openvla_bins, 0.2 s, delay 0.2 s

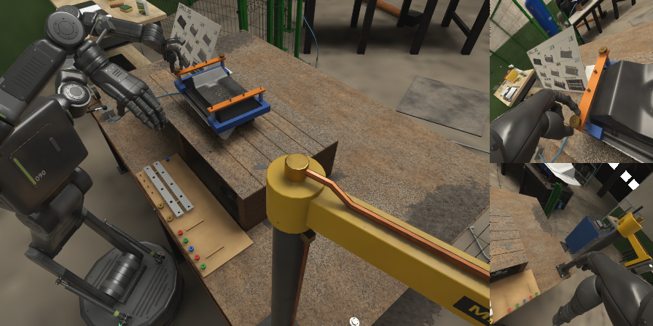R -248 -113 747, 5 69 72, 94 21 -26, 96, tips 15 -12 123, 21 106 124, 4 106 125, -13 107 122, -28 104 102. L -300 -415 1369, 6 68 73, -15 73 -67, 3, tips 0 -35 125, 31 -60 125, 7 -45 69, -10 -42 62, -22 -41 56. Base. Camera 1090, -5 -69 -73

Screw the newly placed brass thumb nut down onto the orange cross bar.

128 128 128 128 128 128 255 128 128 128 128 128 128 128 128 128 128 128 128 128 128 128 128 128 128 128 128 128 46 137 130 128 119 126 128 128 128 128 128 128 128 128 128 128 128 128 128
